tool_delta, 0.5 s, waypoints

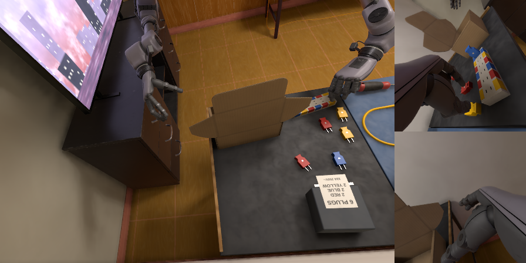R -196 516 454, 77 53 -37, -41 -3 -91, 96, tips 15 -12 123, 26 105 124, 5 106 125, -16 106 122, -40 102 103. L 381 637 479, -10 89 -45, 89 28 36, 18, tips 15 -24 124, 22 -69 126, 5 -43 74, -11 -40 66, -27 -38 60. Base. Camera 700, -17 83 53, 98 20 0

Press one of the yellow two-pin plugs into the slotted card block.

R500500500t500500500i500500500r500500500 L495514508498482533499t500500500i500500500m500500500r500500500l500500500 B500500500
